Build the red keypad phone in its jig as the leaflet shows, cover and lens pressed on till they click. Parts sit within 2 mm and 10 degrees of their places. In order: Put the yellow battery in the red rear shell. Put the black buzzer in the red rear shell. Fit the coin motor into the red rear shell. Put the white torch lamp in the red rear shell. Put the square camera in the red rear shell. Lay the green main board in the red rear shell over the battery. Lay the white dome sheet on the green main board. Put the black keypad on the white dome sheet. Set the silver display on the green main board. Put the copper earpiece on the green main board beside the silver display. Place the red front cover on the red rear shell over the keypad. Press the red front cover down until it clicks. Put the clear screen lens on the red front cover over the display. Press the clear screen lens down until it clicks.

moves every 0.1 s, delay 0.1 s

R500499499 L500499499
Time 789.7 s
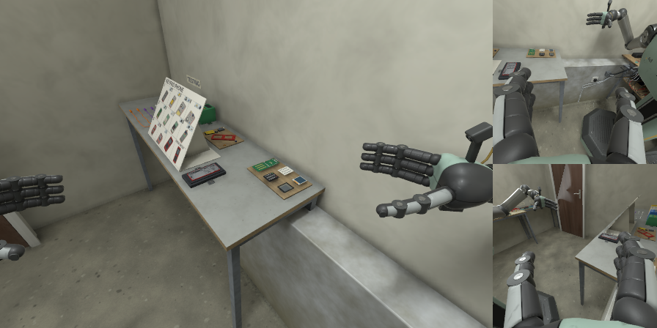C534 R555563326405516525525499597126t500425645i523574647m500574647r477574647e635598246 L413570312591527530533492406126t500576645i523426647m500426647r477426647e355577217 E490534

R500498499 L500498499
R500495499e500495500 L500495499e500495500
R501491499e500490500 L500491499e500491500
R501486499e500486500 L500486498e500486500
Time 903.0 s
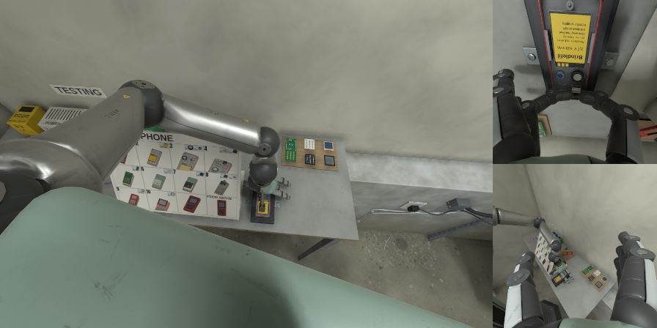C560 R595554291429516568569499573126t500425645i523574647m500574647r477574647e626588182 L512686330505598520401502511007t500514629i523407637m500490631r477407636e443589334 E519560

hold
hold
hold
hold
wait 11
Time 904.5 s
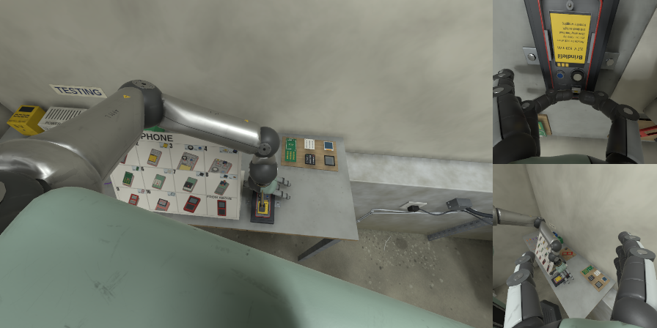C560 R595554291429516568569499573126t500425645i523574647m500574647r477574647e626588182 L512686330505598520401502511007t500514629i523407637m500490631r477407636e443589334 E519560

hold
Lt500499500m500502499
Lm500501500
Lt500501500m500499500
hold
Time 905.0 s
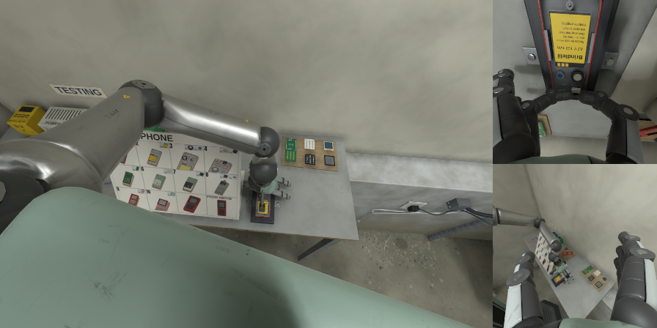C560 R595554291429516568569499573126t500425645i523574647m500574647r477574647e626588182 L512686330505598520401502511007t500514628i523407637m500489631r477407636e443589334 E519560

Lt500502500
Lm500498500
Lt500504501m500497500
Lt500504501
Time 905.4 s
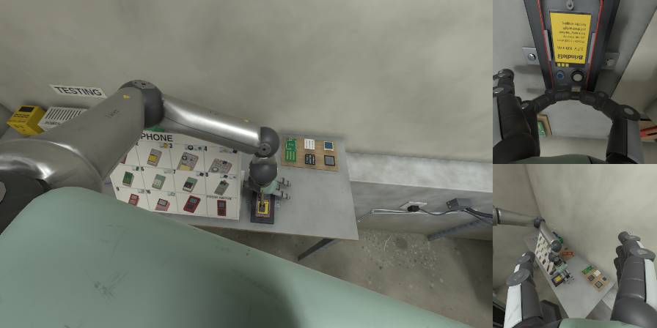C560 R595554291429516568569499573126t500425645i523574647m500574647r477574647e626588182 L512686330505598520401502511009t500515628i523407637m500488631r477407636e442589334 E519560

Lt500504502
Lt500504502
Lt500504502
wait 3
L499498500t500503502
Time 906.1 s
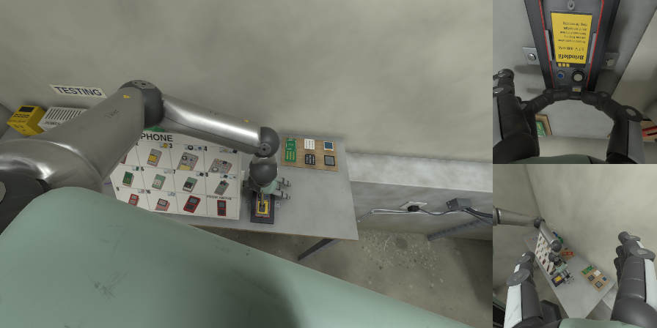C560 R595554291429516568569499573126t500425645i523574647m500574647r477574647e626588182 L512686330505598520401502511014t500518628i523407637m500486631r477407636e442589334 E519560

L499495500
L499491501500501500500t500501501i500499500r500499500
L500488504500502500500t500498500i500495496m500499500r500495497
L503487515499506501500t500497500i500493495r500493495
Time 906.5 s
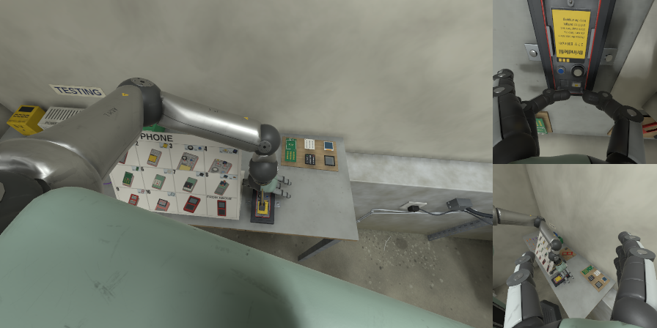C560 R595554291429516568569499573126t500425645i523574647m500574647r477574647e626588182 L512683331505598520401502512017t500520629i523406636m500486631r477406636e442588334 E519560

L505489529498511503500i500493494r500494495
L506492544496517504500r500495496
L505496551495522505500i500497497e512480507
L497498550495528506500r500498498
